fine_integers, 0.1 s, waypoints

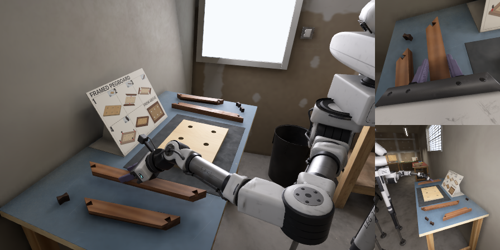R 877 69 869, 79 -15 -59, -19 -98 0, 44. Base. Camera 617 671 1407, 9 -88 -48, -99 -12 3
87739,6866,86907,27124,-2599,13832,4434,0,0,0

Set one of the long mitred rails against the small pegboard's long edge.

84992,4156,89896,26691,-3646,13506,3453,-7,-44,-2
